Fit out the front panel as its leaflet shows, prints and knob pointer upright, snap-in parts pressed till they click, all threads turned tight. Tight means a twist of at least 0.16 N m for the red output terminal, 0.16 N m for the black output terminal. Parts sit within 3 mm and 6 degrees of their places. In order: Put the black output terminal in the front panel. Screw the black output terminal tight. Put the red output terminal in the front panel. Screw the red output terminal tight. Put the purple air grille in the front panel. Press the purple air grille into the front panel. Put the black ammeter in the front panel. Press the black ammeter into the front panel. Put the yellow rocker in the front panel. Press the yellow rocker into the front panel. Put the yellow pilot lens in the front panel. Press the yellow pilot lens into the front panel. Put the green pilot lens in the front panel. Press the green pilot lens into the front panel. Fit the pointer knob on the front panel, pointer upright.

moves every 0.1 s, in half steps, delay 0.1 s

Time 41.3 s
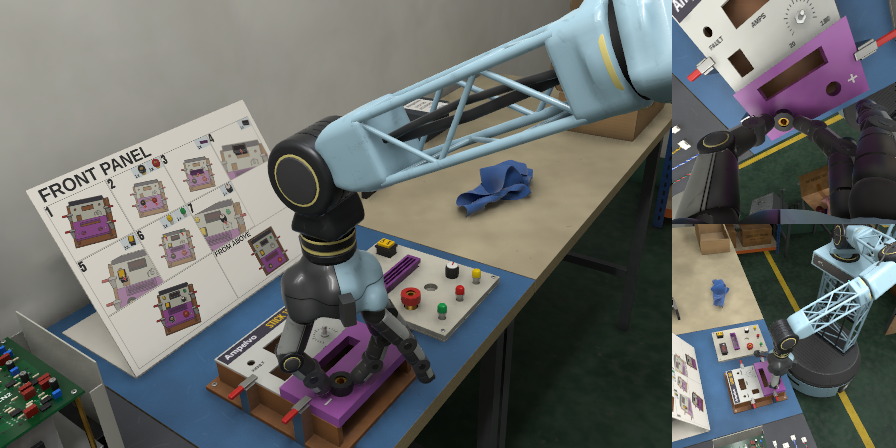C529 R492633398500600501599500513024t500475676i530601674m500522678r470598676e584518342

R502498501499572502500e502522486
R501496502500548500500
R502498501500522500500
hold
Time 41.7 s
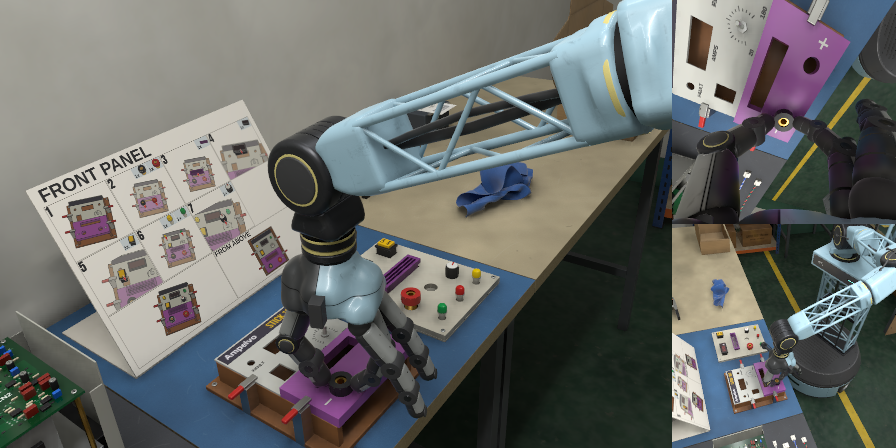C529 R492633398500600501596501471024t500475676i530601674m500522678r470598676e584521340

hold
R502498501500496500500t500510497i500499500m500485495
R502498501500494500500t500503499m500496499
R502496501500490500500t500499500i500501500m500501500
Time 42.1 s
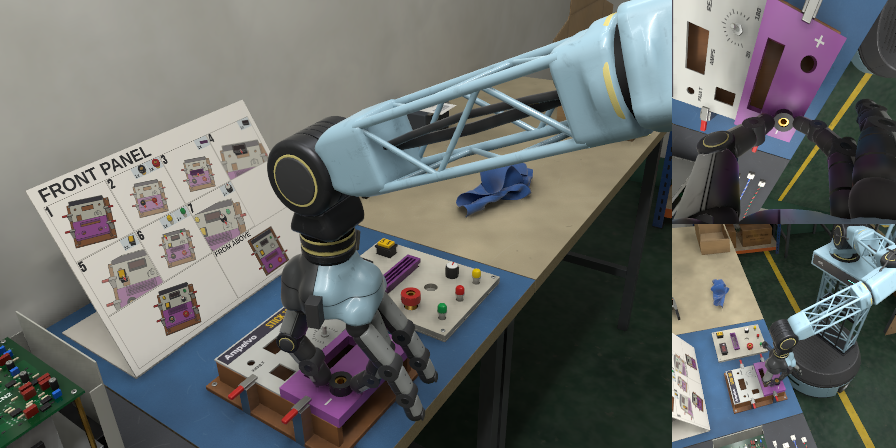C529 R492633398500600501595501469024t500475676i530601674m500522678r470598676e584521340

R502496501500484500500i500501500
R502494501500462500500m500501500
R502494501500440500500t500500499m500501500e500482508
R500496500500422500500t500497500m500503500
